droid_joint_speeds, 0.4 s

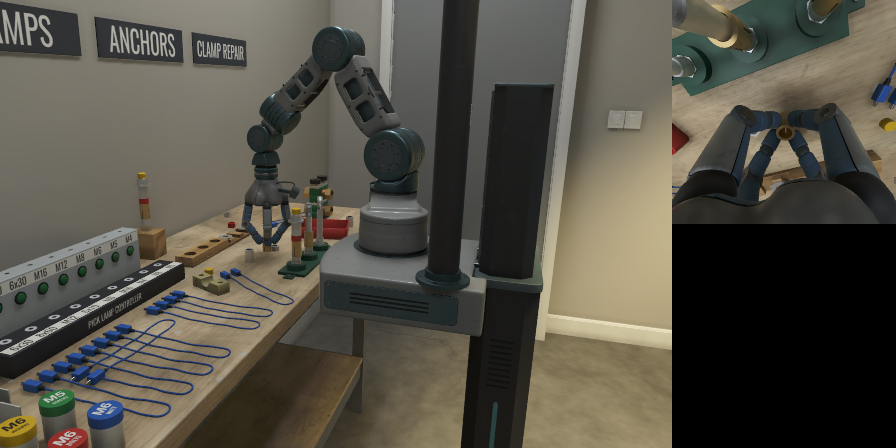R joints 77 -69 25 118 0 37 -34, 436 -211 53, 0 0 -100, 90 43 0, 18, tips 0 -17 157, 20 0 157, 0 20 157, -18 0 157. Torso joints 587. Base. Camera -146 1024 452, 29 -92 -26, -95 -31 1

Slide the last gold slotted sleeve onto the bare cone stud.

[0.16, 0.05, -0.53, 0.07, 0.00, 0.46, -0.22, 0.98, 0.000, 0.000, 0.000, 0.000, 0.000, 0.000, 0.000, 0.000, 0.000, 0.000, 0.000, 0.000, 0.000, 0.000, 0.000, 0.000]
